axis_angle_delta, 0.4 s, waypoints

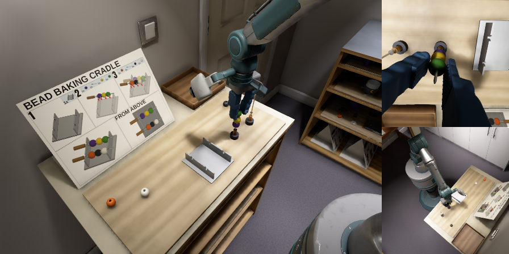R 467 -268 129, 1 0 -100, 50 86 1, 25. Camera 306 313 661, 35 -61 -71, -88 -48 -2

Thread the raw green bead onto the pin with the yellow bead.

position: -0.1 0.0 -0.6; rotation: 0.71 0.70 0.01 0.1; gripper: 3.8
